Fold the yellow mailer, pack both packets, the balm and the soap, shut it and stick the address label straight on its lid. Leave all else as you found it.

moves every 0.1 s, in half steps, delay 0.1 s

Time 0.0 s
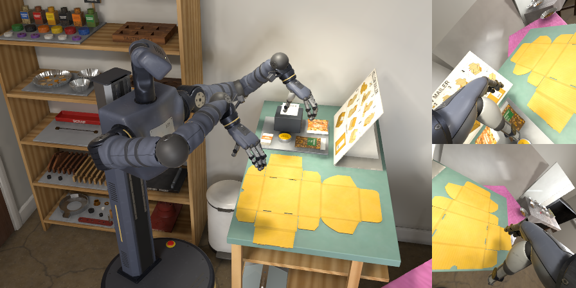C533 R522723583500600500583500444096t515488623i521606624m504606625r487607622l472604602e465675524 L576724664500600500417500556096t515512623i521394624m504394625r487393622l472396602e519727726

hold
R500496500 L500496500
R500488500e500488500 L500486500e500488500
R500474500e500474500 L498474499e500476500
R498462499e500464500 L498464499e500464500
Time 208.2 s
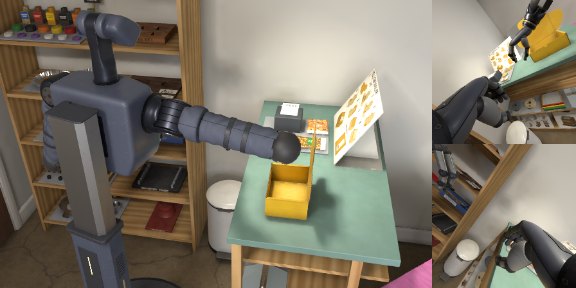C533 R505738633501591542502458591030t515524624i521569625m504569625r487570621l473571609e544675526 L446738649541591508411542482024t515473624i521434625m504433626r488433621l473431609e341743615

B528500499
L504502507 B540500499
R504504509 B550500500
B557500500
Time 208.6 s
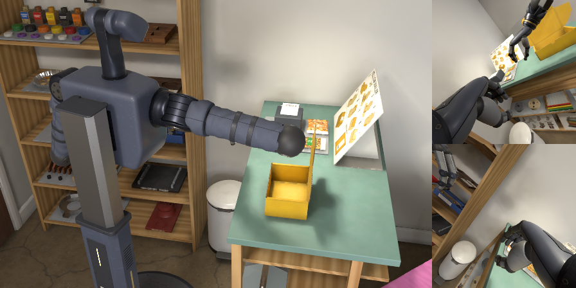C533 R510738641502591542502458590030t515524624i521569625m504569625r487570621l473571609e549675536 L451738658541591509411542482024t515473624i521434625m504433626r488433621l473431609e346743625

B562500500
B564500500
B563500500
B559500500
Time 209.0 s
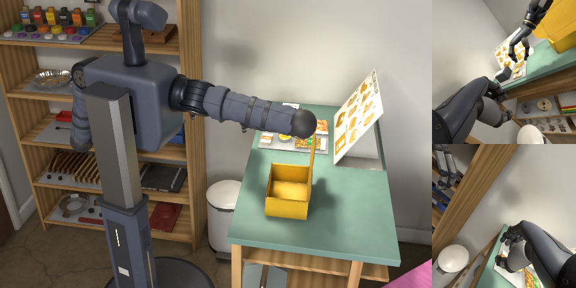C533 R524738668501591542502458591030t515524624i521569625m504569625r487570621l473571609e560675559 L464738685541591508411542482024t515473624i521434625m504433626r488433621l473431609e358743648

B552500500
B543500500
B532500500
B520500500
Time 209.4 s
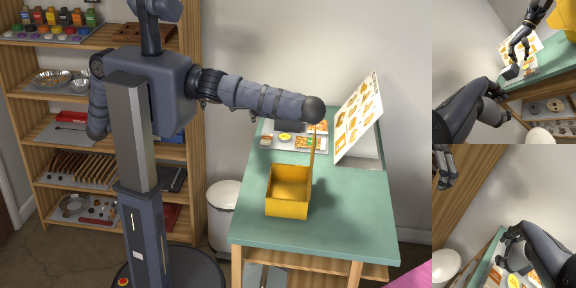C533 R533739686501591542503458591030t515524624i521569625m504569625r487570621l473571609e571675579 L473739703541591508411542482024t515473624i521434625m504433626r488433621l473431609e368743668

hold
B501500496
B499500489
B500500480
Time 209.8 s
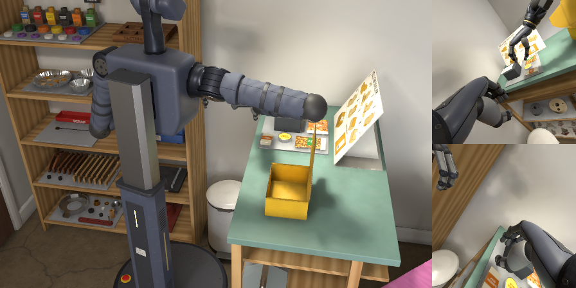C533 R535738690502591542503458591030t515524624i521569625m504569625r487570621l473571609e573675584 L476738707541591508411542483024t515473624i521434625m504433626r488433621l473431609e370743673

B500500472
B500500465
L502500499500502500500 B500500458
R500498496 B500500452
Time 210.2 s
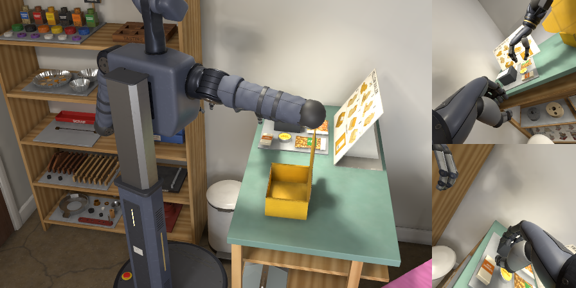C533 R541738681505591542511458590030t515524624i521569625m504569625r487570621l473571609e570675573 L484738703542591504410542491024t515473624i521434625m504433626r488433621l473431609e375743678

R501500497500502500500 B500500446
B500500441
R500500500 B500500435
B500500430
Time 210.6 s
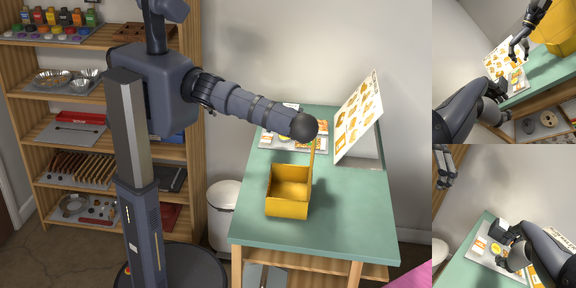C533 R550738662513591540527458587030t515524624i521569625m504569625r487570621l473571609e561675553 L497738694542591497410542507024t515473624i521434625m504433626r488433621l473431609e385743688

L500500497 B500500426
B500500423
B500500420
B500500418
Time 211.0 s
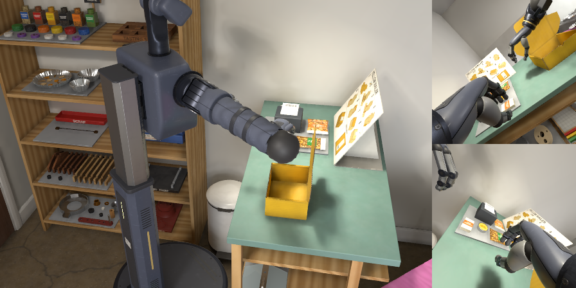C533 R556738639520591537543458580030t515524624i521569625m504569625r487570621l473571609e543675527 L511738681541591489413542525024t515473624i521434625m504433626r488433621l473431609e401743697

B500500417
B500500416
B500500416
B500500417
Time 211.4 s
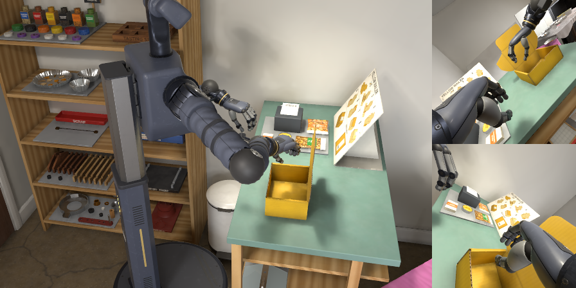C533 R557738609529591531562458567030t515524624i521569625m504569625r487570621l473571609e516675504 L523738660536591479421542545024t515473624i521434625m504433626r488433621l473431609e422743704

B500500418
B500500420
B500500423
B500500427
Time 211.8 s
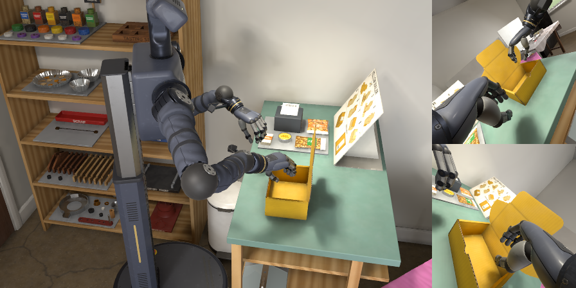C533 R550738576536591522578458547030t515524624i521569625m504569625r487570621l473571609e485675488 L531738635529591470437542565024t515473624i521434625m504433626r488433621l473431609e443743705

B500500431
B500500436
B500500442
B500500448
